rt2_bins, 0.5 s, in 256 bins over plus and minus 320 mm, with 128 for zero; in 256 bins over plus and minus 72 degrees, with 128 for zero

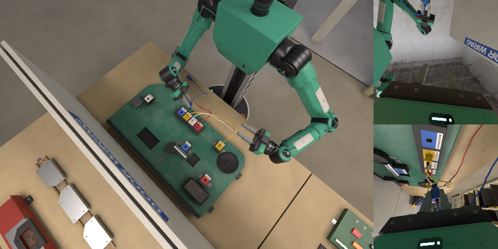R 457 -20 209, -4 74 -67, -95 -24 -21, 21. L 438 295 372, 23 -95 21, 95 26 15, 42. Base. Camera 788 293 1145, -23 -24 -94, -71 71 0

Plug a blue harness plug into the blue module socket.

0 139 113 110 125 148 107 255 97 150 80 176 129 125 158 128 128 128
